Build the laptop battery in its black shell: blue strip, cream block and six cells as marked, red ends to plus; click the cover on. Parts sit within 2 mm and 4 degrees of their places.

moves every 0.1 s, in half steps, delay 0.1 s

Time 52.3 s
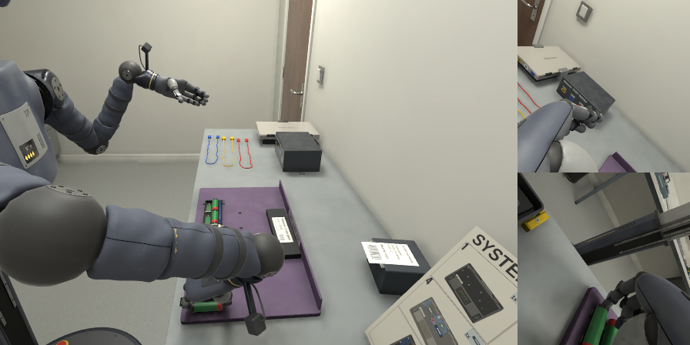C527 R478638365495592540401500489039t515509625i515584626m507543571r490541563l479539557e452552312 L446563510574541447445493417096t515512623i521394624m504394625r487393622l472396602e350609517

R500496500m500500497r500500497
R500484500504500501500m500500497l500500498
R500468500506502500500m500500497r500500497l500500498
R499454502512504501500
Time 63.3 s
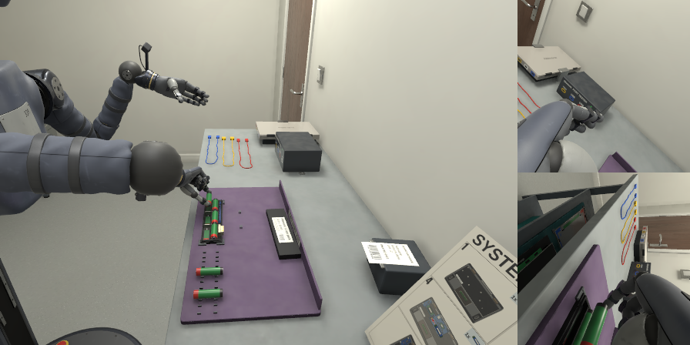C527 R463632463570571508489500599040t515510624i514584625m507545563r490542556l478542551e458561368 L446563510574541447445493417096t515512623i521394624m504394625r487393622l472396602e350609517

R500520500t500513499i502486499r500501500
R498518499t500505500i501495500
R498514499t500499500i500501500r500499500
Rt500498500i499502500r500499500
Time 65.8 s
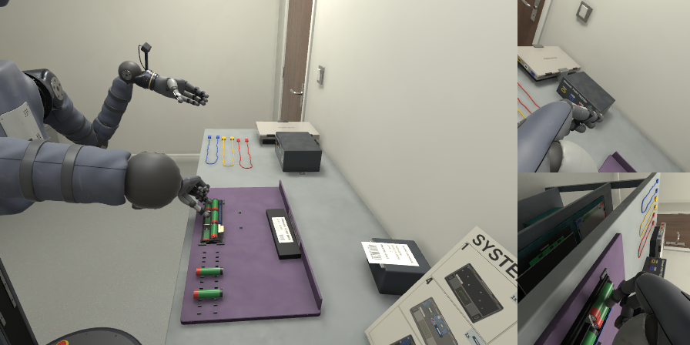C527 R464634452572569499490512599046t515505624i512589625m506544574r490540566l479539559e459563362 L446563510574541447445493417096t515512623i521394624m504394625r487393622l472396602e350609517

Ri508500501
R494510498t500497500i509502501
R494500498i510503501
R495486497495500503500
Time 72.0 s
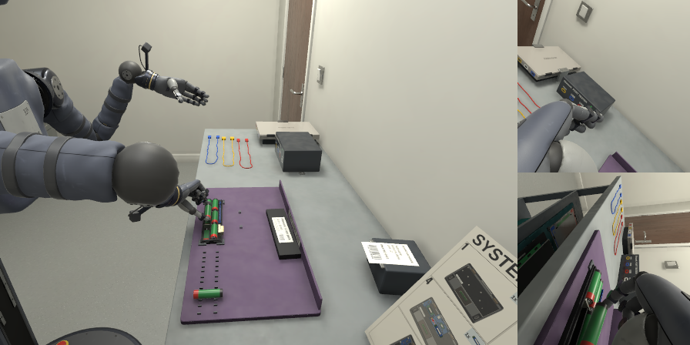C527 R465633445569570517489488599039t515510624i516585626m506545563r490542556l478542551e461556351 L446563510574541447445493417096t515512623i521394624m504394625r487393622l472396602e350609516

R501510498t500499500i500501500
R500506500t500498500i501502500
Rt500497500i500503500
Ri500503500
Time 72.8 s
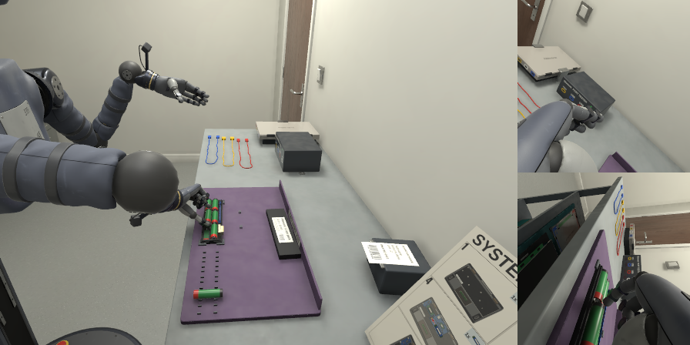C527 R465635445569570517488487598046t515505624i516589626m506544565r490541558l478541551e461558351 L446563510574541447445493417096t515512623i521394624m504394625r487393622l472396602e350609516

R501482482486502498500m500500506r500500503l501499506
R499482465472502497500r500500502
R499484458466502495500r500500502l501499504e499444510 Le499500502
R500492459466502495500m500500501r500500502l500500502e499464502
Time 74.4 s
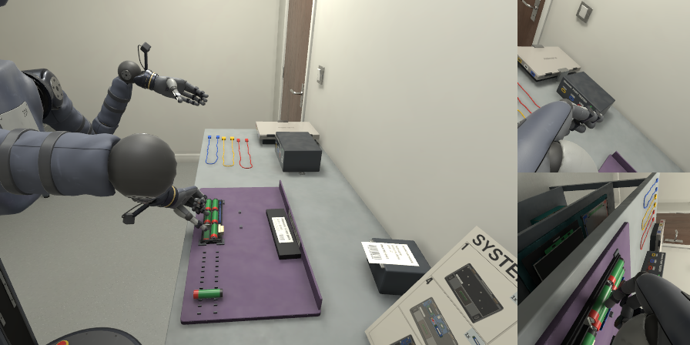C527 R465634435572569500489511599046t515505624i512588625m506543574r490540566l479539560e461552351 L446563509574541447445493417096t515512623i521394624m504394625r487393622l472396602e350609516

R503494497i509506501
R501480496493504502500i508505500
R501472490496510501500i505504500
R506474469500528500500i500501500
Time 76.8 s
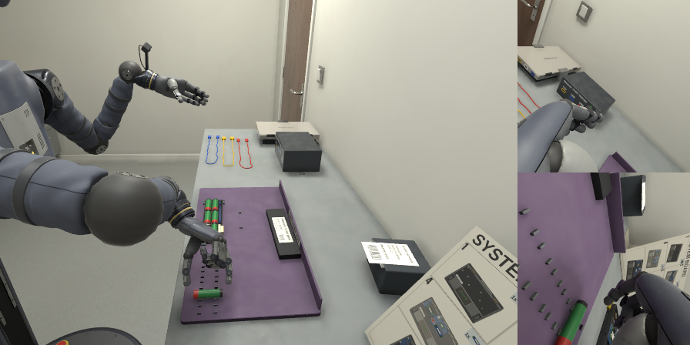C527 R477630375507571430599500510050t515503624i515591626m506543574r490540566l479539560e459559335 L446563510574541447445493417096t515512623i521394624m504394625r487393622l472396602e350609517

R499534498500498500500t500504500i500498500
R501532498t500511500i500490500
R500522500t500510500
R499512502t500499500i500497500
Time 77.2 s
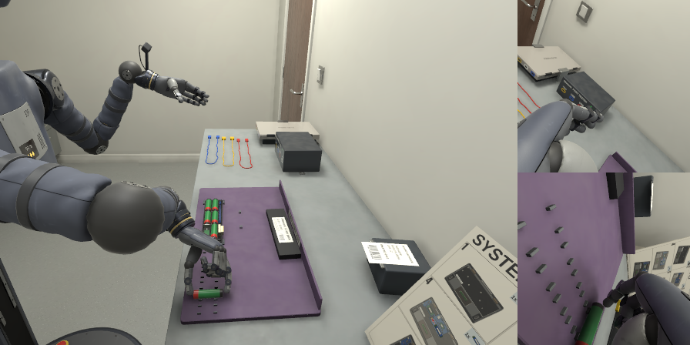C527 R477637375508571430599500511041t514509624i515585626m506543574r490540566l479539560e459563336 L446563510574541447445493417096t515512623i521394624m504394625r487393622l472396602e350609517

Rt502503500
Rt502511500i501492500m500500497r500500498l500500498
Rt502518499i502485499r500500497
Rm500500497r500500497l501500497
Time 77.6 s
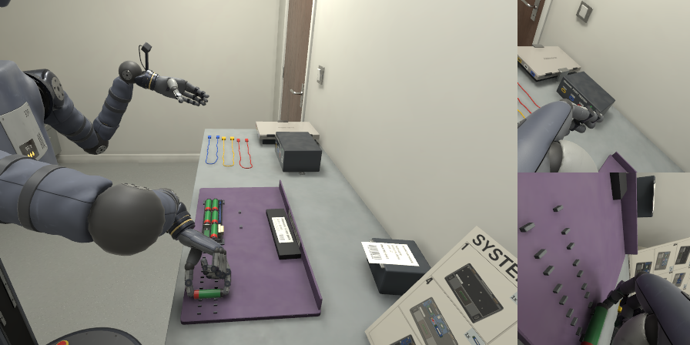C527 R477638375508571430599500511040t514509625i515585626m506544572r490540565l479539558e459564336 L446563510574541447445493417096t515512623i521394624m504394625r487393622l472396602e350609517

Rt501518498i501483498m500500497r500500497
R500498500m500500497r500500497l501501498
R500488500m500500497r500500497l500500498
R500474500t502518498m500500497r500500497l500500498
R499460502500498500500e503472497
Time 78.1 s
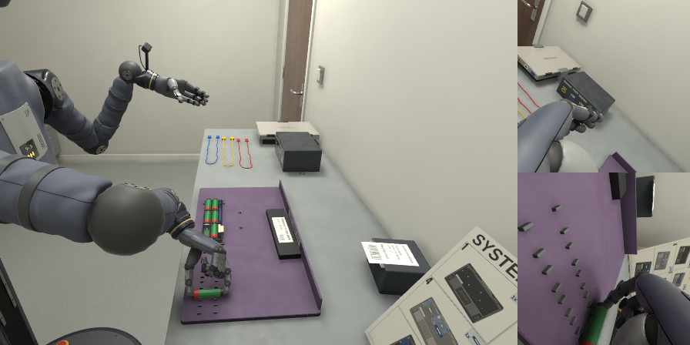C527 R477637375508571430599500511039t515510624i515585625m506544568r490540561l479540555e459563336 L446563510574541447445493417096t515512623i521394624m504394625r487393622l472396602e350609517

R496456509500492500500m500500497r500501498l500501498e504466501
R490466530501474498500
R484482554501454496500
R477494579501432496500t500517498m500501498r499501498l500501498
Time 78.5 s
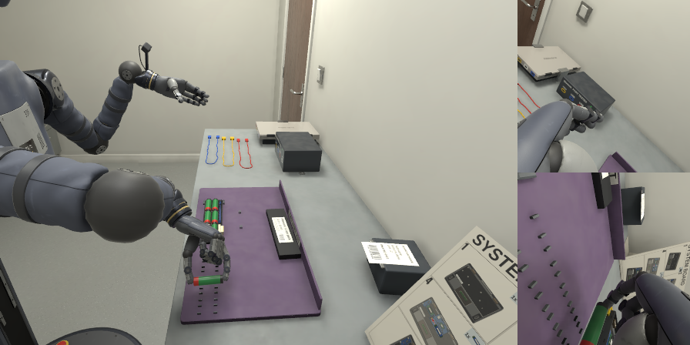C527 R477629378515571431598499520039t515510624i515585625m506544565r491541558l479540553e460557336 L446563510574541447445493417096t515512623i521394624m504394625r487393622l472396602e350609517

R471498596502416494500e504476532
R469500603503408495500e504466524
R468502605505404495500i502483499r500502499e500478500
R468502605507402498500e497506464
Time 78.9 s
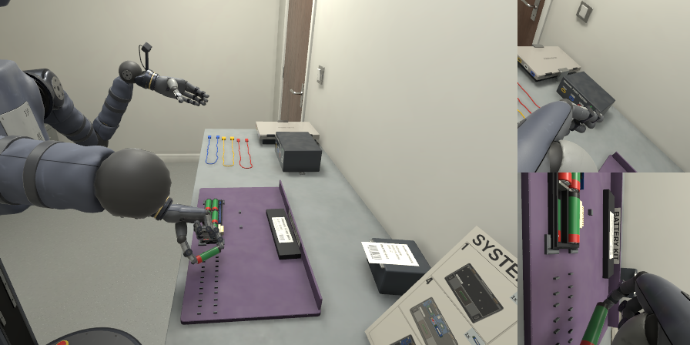C527 R472628401557570457564495576039t515510624i515585625m506545563r490541556l478541551e461552342 L446563510574541447445493417096t515512623i521394624m504394625r487393622l472396602e350609516

R474502601509404498500e495512449
R480506586508416500500e492518450
R486510569506432500500e494516461
R492510546504456501500
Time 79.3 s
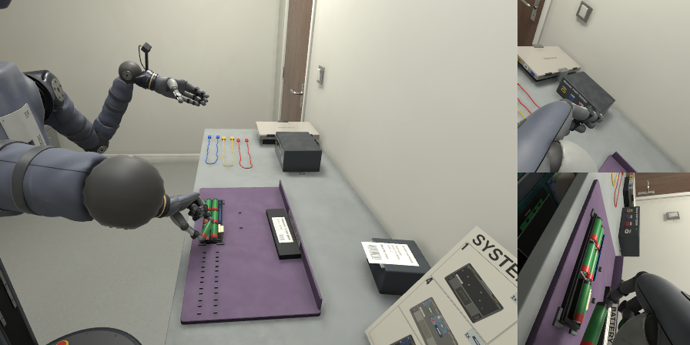C527 R468629421571570498511491599039t515510624i516585626m506545563r490543556l478541551e460554335 L446563510574541447445493417096t515512623i521394624m504394625r487393622l472396602e351609517

R496512522502476501500
R500508508
hold
hold
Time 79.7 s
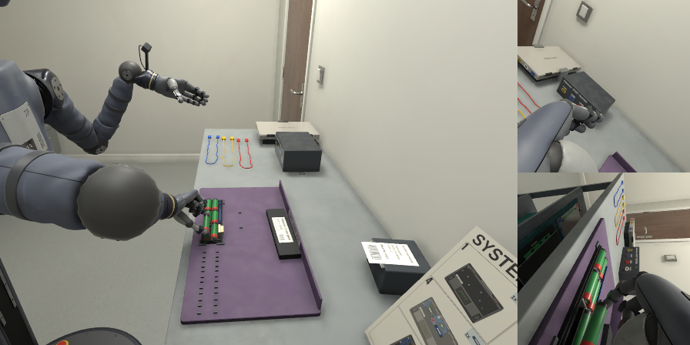C527 R467631428570570515489490599039t515510624i516585626m506545563r490543556l478541551e459555333 L446563510574541447445493417096t515512623i521394624m504394625r487393622l472396602e350609517

R500500500
hold
hold
R500504500502500501500
R501510498502498501500
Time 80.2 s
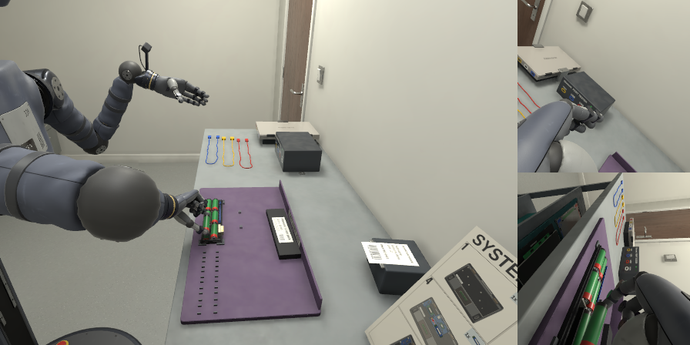C527 R467631428570570515490489599039t515510624i516585626m506545563r490543556l478541551e459556332 L446563510574541447445493417096t515512623i521394624m504394625r487393622l472396602e350609517

R501516498502498501500
R499518498t500513499i500487499
R498516499t500504500i500496500
R500512500t500499500i500501500
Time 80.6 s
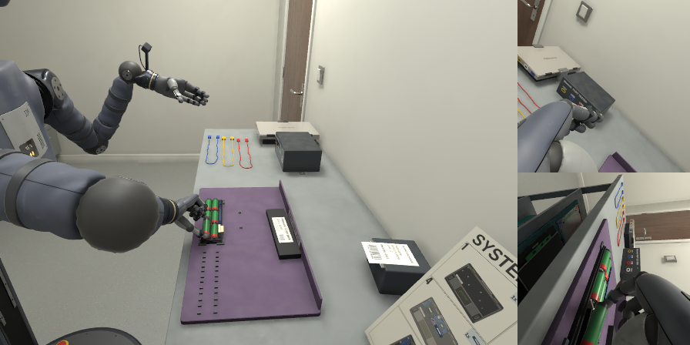C527 R467634428569570517489488599040t515510624i515585625m506545563r490543556l478541551e459559332 L446563510574541447445493417096t515512623i521394624m504394625r487393622l472396602e350609517

Rt500498500i500502500
Rt500497500i500503500
Rt500497500i500503500
Ri500501500
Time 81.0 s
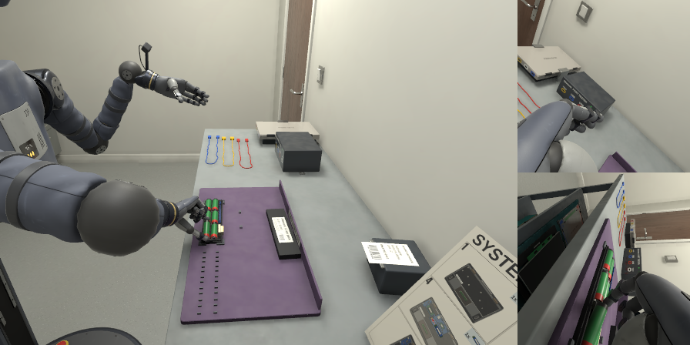C527 R467635428569570517489488599044t515507624i515588625m506545563r490543556l478541551e459560332 L446563510574541447445493417096t515512623i521394624m504394625r487393622l472396602e350609517

Rt500498500m500500502r500499501l500499501
Rm500499505r500497503
R500496500m500500506r500498506l501498505
R501488498m500500506l501499504
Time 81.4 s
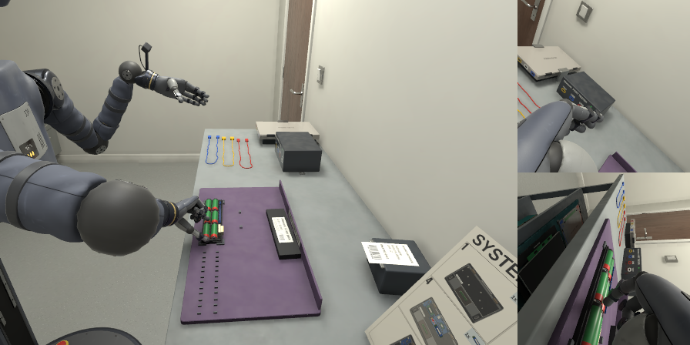C527 R467635428569570517489488599046t515505624i515589625m506544566r490541558l478540552e459560332 L446563510574541447445493417096t515512623i521394624m504394625r487393622l472396602e350609517

R501482488490500499500m500500506r500500503
R499480471476500498500r500500502l500500502
R498484460468500496500m500500503r500500502e506444510
R499490456466502495500r500500502l500500502e501456504
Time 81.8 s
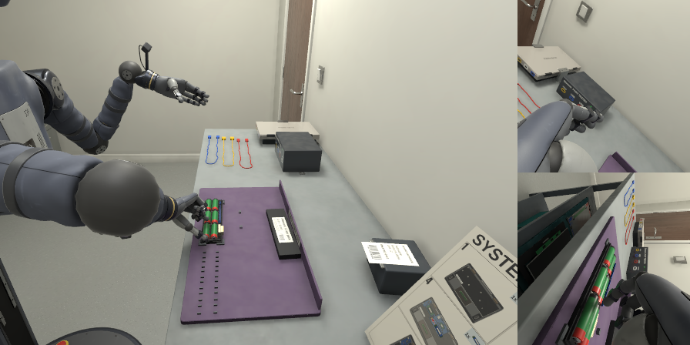C527 R467632424570571509489499599046t515505624i515589625m506544573r490540562l479539556e459554332 L446563510574541447445493417096t515512623i521394624m504394625r487393622l472396602e350609517

R500504467474502497500r500500502l500500502e500488500
R499520487r500500502e499518498
R501528498r500500502l500500502
R501526498500500500500l501500501
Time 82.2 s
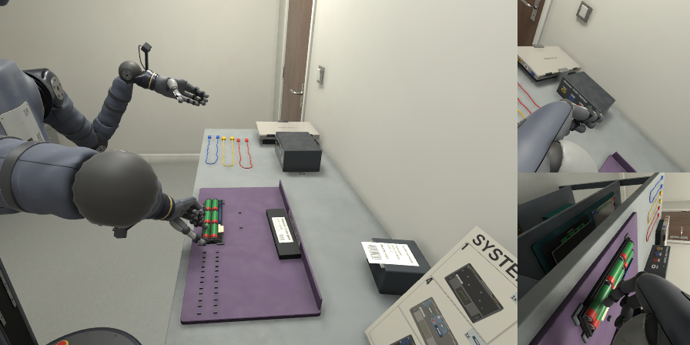C527 R467633418571570498489513599046t515505624i514588625m506544574r490540565l478539559e459550333 L446563510574541447445493417096t515512623i521394624m504394625r487393622l472396602e350609516

R501524498i502502500
Ri504502501
Ri504503501
Ri505504501
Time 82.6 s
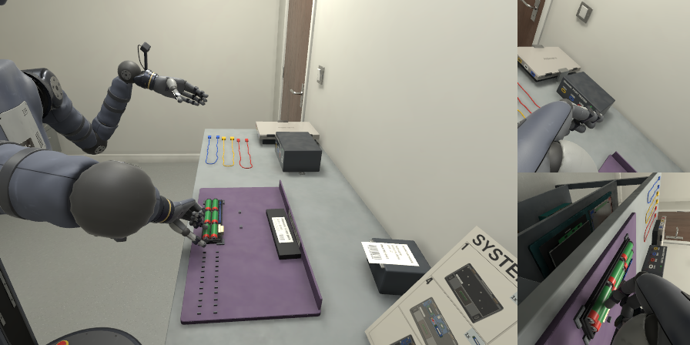C527 R466634418572569500489511599046t515505624i512587625m506544574r490540566l479539559e459554332 L446563509574541447445493417096t515512623i521394624m504394625r487393622l472396602e350609516

R503520497t500499500i506505501
R503512497t500497500i506507500
R502500499i507508500
R504484501493502504500i508508500
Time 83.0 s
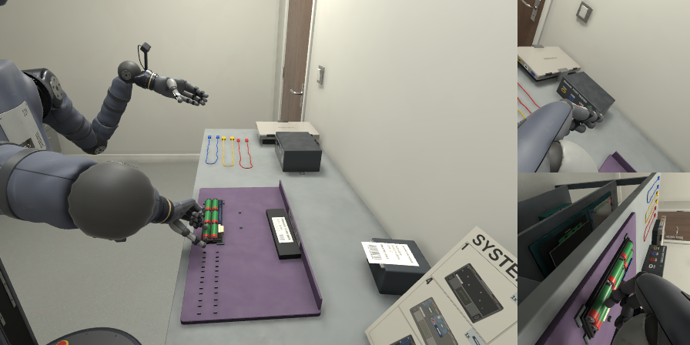C527 R467633418572569499490512599049t515503624i514590625m506544574r490540566l479539559e459553331 L446563509574541447445493417096t515512623i521394624m504394625r487393622l472396602e350609516

R503470503495504505500
R513470507497512512500
R526480511501524521500i497498500e502460523
R543490516503538534500i495496500e502470523
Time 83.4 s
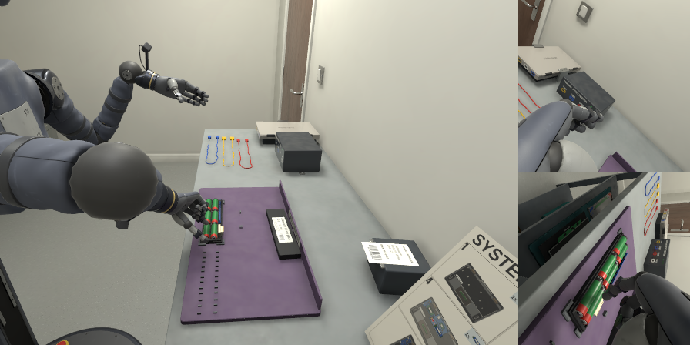C527 R468629419567574494495513599053t515502624i520596625m506544574r490540566l479539559e459548332 L446563510574541447445493417096t515512623i521394624m504394625r487393622l472396602e350609516

R559494520507550545500e502478525
R569496522513562551500e502488523
R575496522521568555500
R578498518529570555500
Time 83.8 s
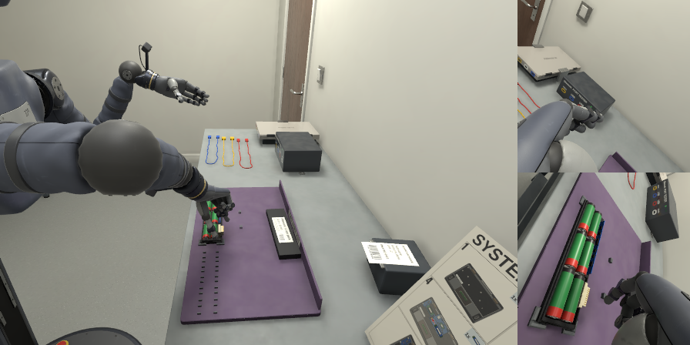C527 R482628423527594480536509593051t515502624i515592625m506544574r490540566l479539559e460543338 L446563510574541447445493417096t515512623i521394624m504394625r487393622l472396602e350609517

R578498516538572553500
R577500514544572547500e500540485
R576502512548572539500
R572502511552570532500
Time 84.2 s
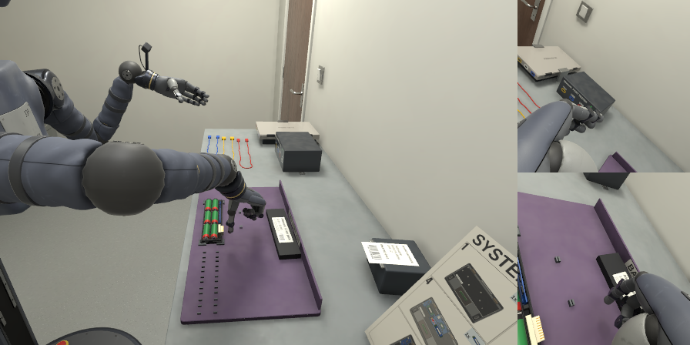C527 R497628427488599509577504564051t515502624i515592625m506544574r490540566l479539559e460551336 L446563510574541447445493417096t515512623i521394624m504394625r487393622l472396602e350609517

R566504509553568526500
R556504506549560519500
R544504507541548511500
R531502506530534506500e492540492
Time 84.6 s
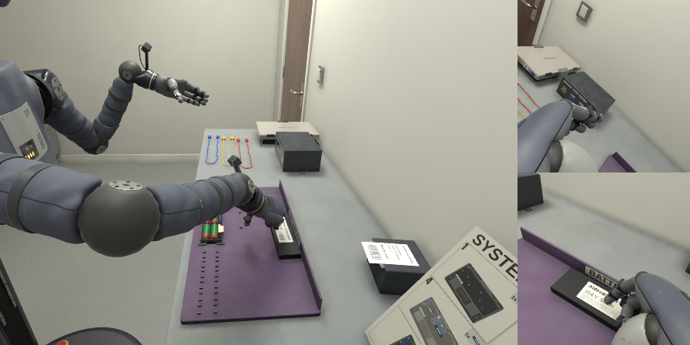C527 R509629430485588545596501529051t515502624i515592625m506544574r490540566l479539559e459561332 L446563510574541447445493417096t515512623i521394624m504394625r487393622l472396602e350609517

R520500503518522503500e493526494
R508500502508512500500e497514497
hold
hold
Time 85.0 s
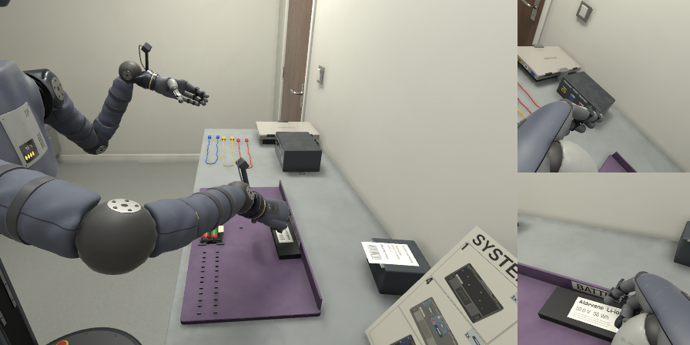C527 R512628431491582557599500515051t515502624i515592625m506544574r490540566l479539559e457567331 L446563510574541447445493417096t515512623i521394624m504394625r487393622l472396602e350609517

R500500500
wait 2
R500508500
R500516500
R498524499
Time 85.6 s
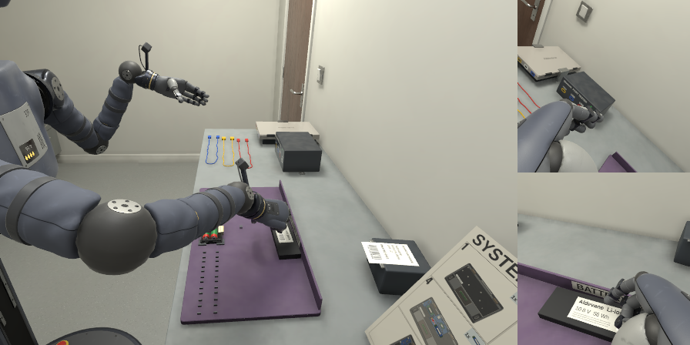C527 R513629431491582557599500515051t515502624i515592625m506544574r490540566l479539559e457568331 L446563510574541447445493417096t515512623i521394624m504394625r487393622l472396602e350609517

R500528500
R500528500
R498522499501502498500
R492510498
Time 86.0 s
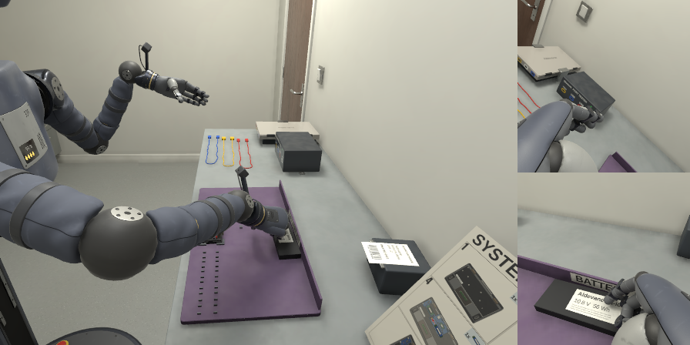C527 R512635431491582557599500515051t515502624i515592625m506544574r490540566l479539559e457571332 L446563510574541447445493417096t515512623i521394624m504394625r487393622l472396602e350609517

R485506496
R478506496i499498500
R472506497i499496500
R472504497
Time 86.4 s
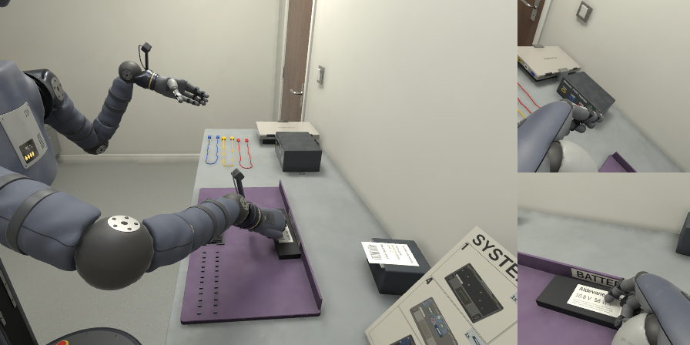C527 R510636431493582557599499514053t515502624i516595625m506544574r490540566l479539559e456574330 L446563510574541447445493417096t515512623i521394624m504394625r487393622l472396602e350609517

R474504497i499494501
R484500498i499494501
R492496498i499494501
R500486500e506480502
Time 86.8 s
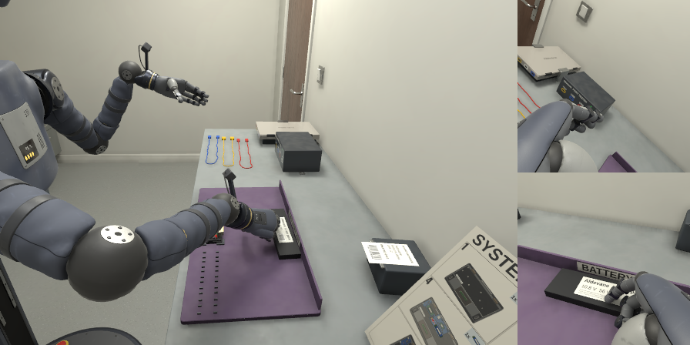C527 R505635430493582557599499514052t515502624i515593625m506544574r490540566l479539559e454575328 L446563510574541447445493417096t515512623i521394624m504394625r487393622l472396602e350609517

R510478503e509476506
R528480505i500501500
R542490507i501503500
R544494507
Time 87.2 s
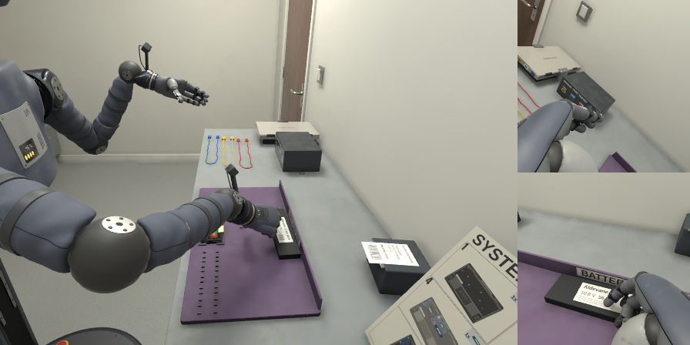C527 R508632431492582557599499514049t515502624i514589626m506544574r490540566l479539559e456572329 L446563510574541447445493417096t515512623i521394624m504394625r487393622l472396602e350609516

R534498505
R518498503
R506498500
hold
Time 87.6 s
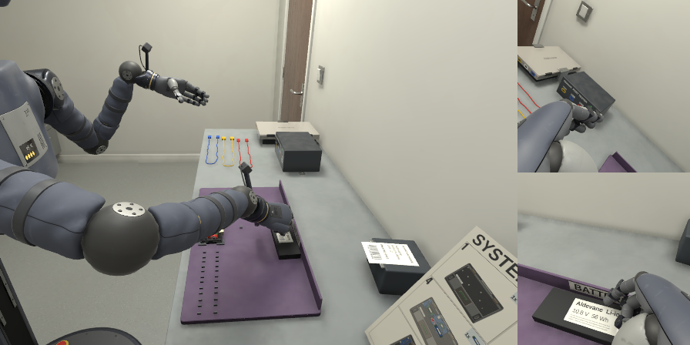C527 R515631432492582557599500514051t515502624i515591626m506544574r490540566l479539559e457570333 L446563510574541447445493417096t515512623i521394624m504394625r487393622l472396602e350609517

hold
hold
R498502508t500491500i500510499
R495502517t500486499i500514498
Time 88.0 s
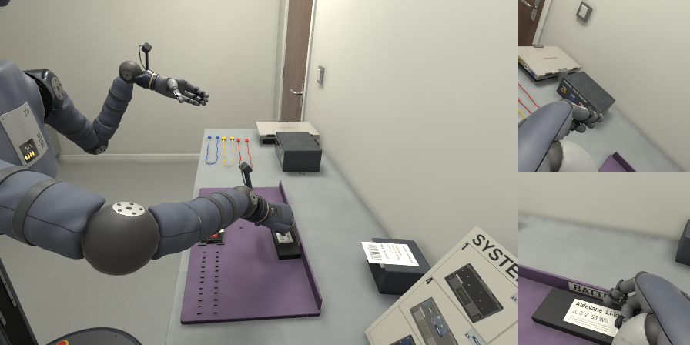C527 R515631432492582557599499514052t515501624i515592626m506544574r490540566l479539559e457570333 L446563510574541447445493417096t515512623i521394624m504394625r487393622l472396602e350609517

R493502533
R492504546500502500500e504506540
R490504555499504502500e504506549
R489504557e501508550
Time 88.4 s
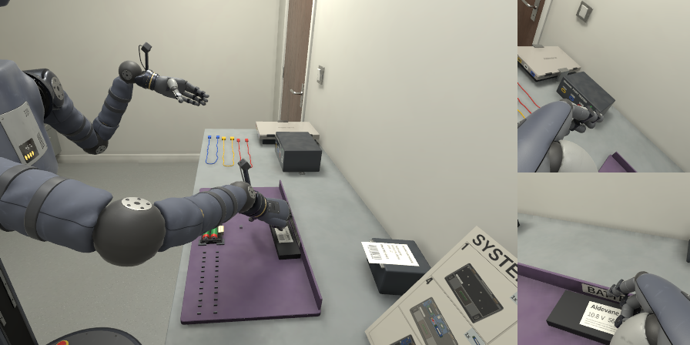C527 R513632441492582557599500513071t515488623i515605624m506544574r490540566l479539559e458571341 L446563510574541447445493417096t515512623i521394624m504394625r487393622l472396602e350609517

R490504555500504500500e499510549
R491502549
R493502535
R496502522
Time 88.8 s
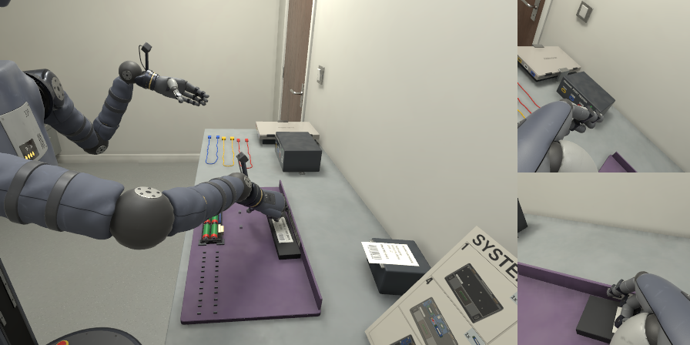C527 R512633451493582557599500511072t515488623i515605624m506544574r490540566l479539559e458573349 L446563510574541447445493417096t515512623i521394624m504394625r487393622l472396602e350609517

R500500508498502499500
R499500502
R500500500500500500500
R498500499
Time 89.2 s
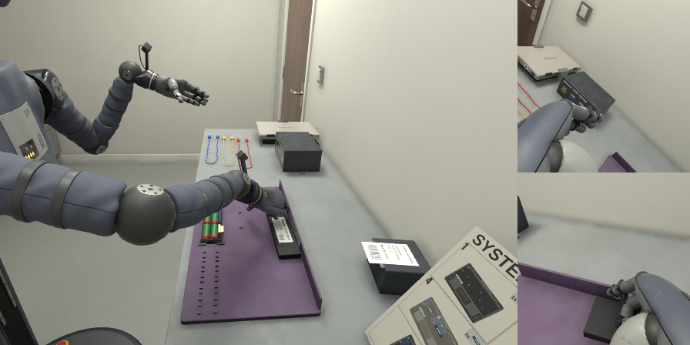C527 R512633453494582556599500511072t515488623i515605624m506544574r490540566l479539559e458573352 L446563510574541447445493417096t515512623i521394624m504394625r487393622l472396602e350609517

hold
hold
R502502499
R504504499
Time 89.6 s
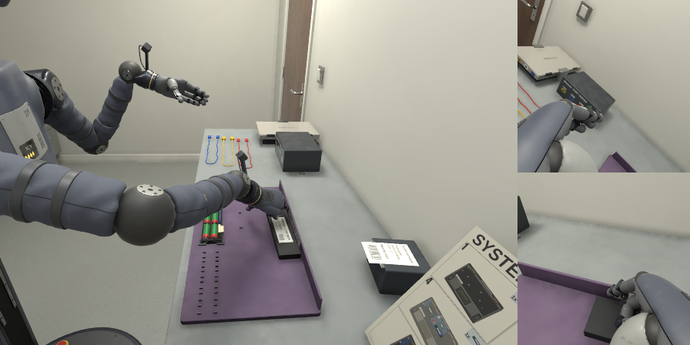C527 R512633453494582557599500511072t515488623i515605624m506544574r490540566l479539559e458573352 L446563510574541447445493417096t515512623i521394624m504394625r487393622l472396602e350609517

R506506502
R506508502501500498500
R502512501
R500516500
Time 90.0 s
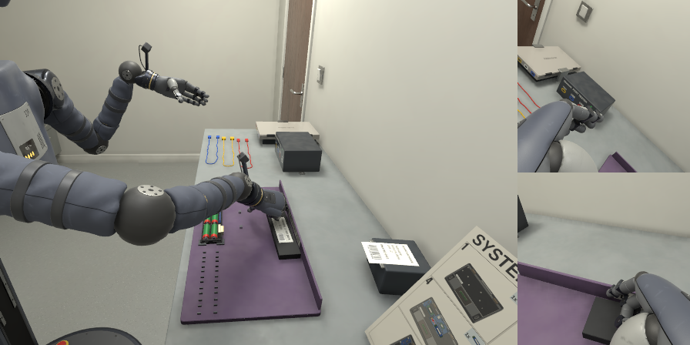C527 R513635453494582557599499511071t515488623i515604624m506544574r490540566l479539559e457575353 L446563510574541447445493417096t515512623i521394624m504394625r487393622l472396602e350609517

R502514501i500502499
R500510500
R496508499
R492506498i499502499
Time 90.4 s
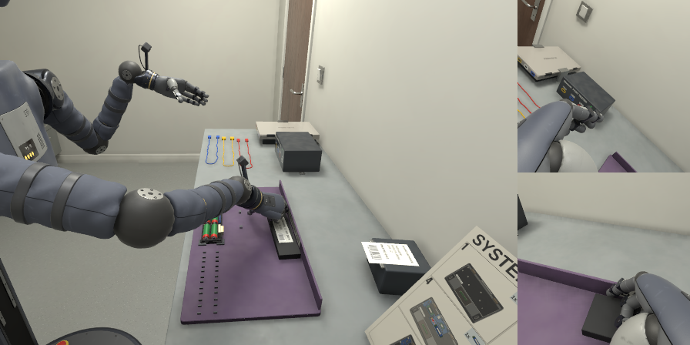C527 R512637453495582557599499511072t515488623i516606623m506544574r490540566l479539559e457576353 L446563510574541447445493417096t515512623i521394624m504394625r487393622l472396602e350609517

R485504496
R476504496
R470502496
R468502496i498496501
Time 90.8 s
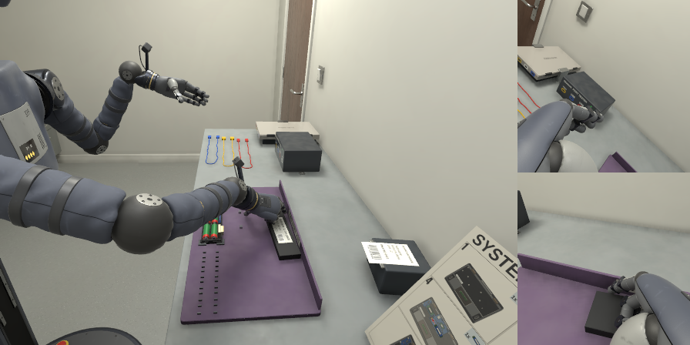C527 R509637453495582557599499511074t515488623i516609622m506544574r490540566l479539559e457577351 L446563510574541447445493417096t515512623i521394624m504394625r487393622l472396602e350609517

R468502496i498495502e500502485
R472502497i499495502e499500487
R478500498i499494502e500500492
R486500498t500508502i500492503
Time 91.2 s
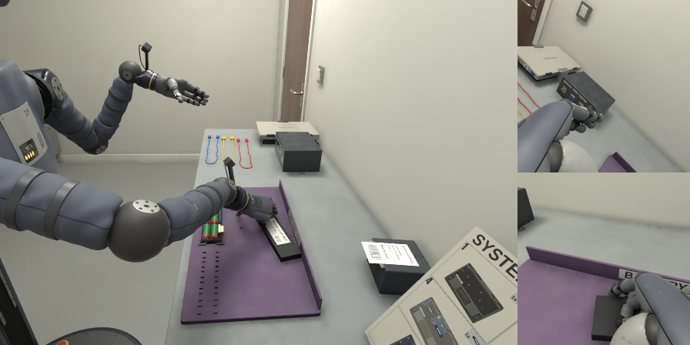C527 R503638452495582557599499511072t515488623i515606624m506544574r490540566l479539559e456578348 L446563510574541447445493417096t515512623i521394624m504394625r487393622l472396602e350609517

R494490498t500509502i500495502
R498478499t500508501i501498501
R501470496t500504500
R507468487500498500500t500503499i501502499
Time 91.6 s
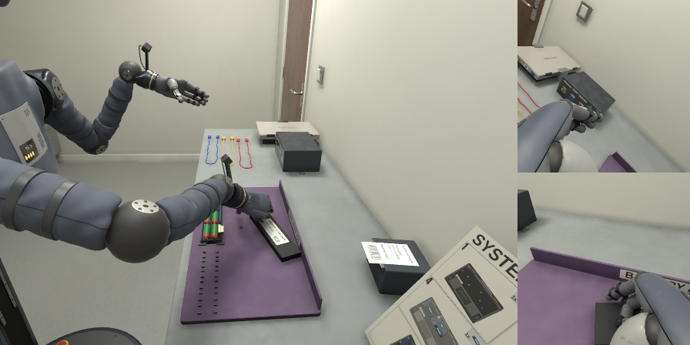C527 R502634452494582557599499511059t515498625i515600625m506544574r490540566l479539559e457576346 L446563510574541447445493417096t515512623i521394624m504394625r487393622l472396602e350609517

R523478467500494500500t500503500
R537490446500490500500t500501500i500499500
R545498429500488500500t500507501i500494501m500500499r500500499l500500499e504468452
R546500425502488501500t500502500i500497499m500499500r500499500l500499500e505460456
